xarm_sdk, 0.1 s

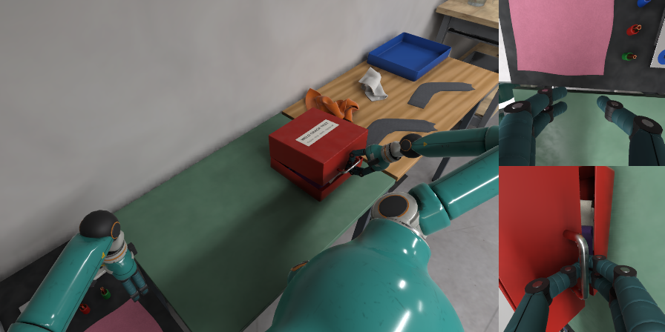R 339 -496 108, 66 13 -74, -74 0 -67, 0, tips 0 -3 144, 12 3 145, -12 2 147. L 451 274 160, 0 0 -100, 100 0 0, 40, tips 0 29 146, 12 -28 147, -12 -28 147. Base. Camera -43 319 948, 53 -48 -70, -69 -73 -2
right.set_servo_cartesian([338.9, -495.8, 107.7, -137.7, 5.7, -85.2])
right.set_gripper_position(0)
right.move_thumb(0.0, -3.2, 143.6)
right.move_index(11.5, 3.5, 145.2)
right.move_middle(-11.5, 2.1, 146.5)
left.set_servo_cartesian([450.8, 273.7, 160.4, -179.8, 0.0, 90.3])
left.set_gripper_position(271)
left.move_thumb(0.0, 29.4, 145.6)
left.move_index(11.5, -28.0, 146.8)
left.move_middle(-11.5, -27.9, 146.6)
base.move(0.0, 0.0, 0.0)

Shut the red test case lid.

right.set_servo_cartesian([336.2, -496.2, 100.1, -137.7, 5.9, -85.0])
right.move_thumb(0.0, 5.6, 139.3)
right.move_index(11.5, -3.1, 142.3)
right.move_middle(-11.5, -7.2, 141.5)
left.set_servo_cartesian([450.5, 273.8, 160.6, -179.8, 0.0, 90.3])
left.set_gripper_position(272)
left.move_thumb(0.0, 30.1, 145.0)
left.move_index(11.5, -28.1, 146.8)
left.move_middle(-11.5, -28.6, 146.5)
